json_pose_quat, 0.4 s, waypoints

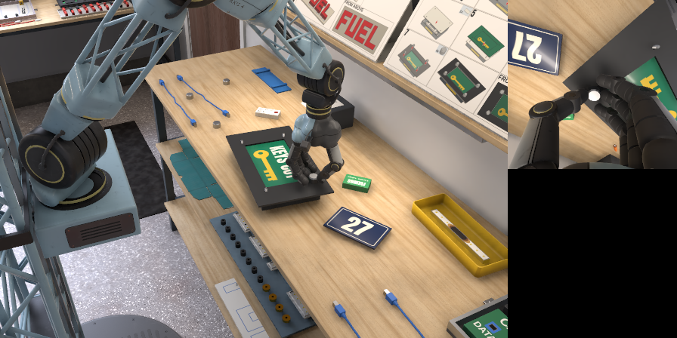R 635 -47 82, 0 0 -100, -67 75 0, 20, tips 0 -19 174, 30 15 176, 0 24 179, -30 15 176. Camera 99 -1019 869, 29 77 -57, 93 -37 -2
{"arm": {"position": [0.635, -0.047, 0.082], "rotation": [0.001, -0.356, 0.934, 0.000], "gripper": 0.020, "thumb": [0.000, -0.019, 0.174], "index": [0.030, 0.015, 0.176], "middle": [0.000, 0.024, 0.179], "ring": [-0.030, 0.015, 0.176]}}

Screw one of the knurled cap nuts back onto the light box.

{"arm": {"position": [0.633, -0.047, 0.081], "rotation": [0.001, 0.028, 1.000, 0.000], "gripper": 0.005, "thumb": [0.000, -0.011, 0.171], "middle": [0.000, 0.013, 0.176]}}
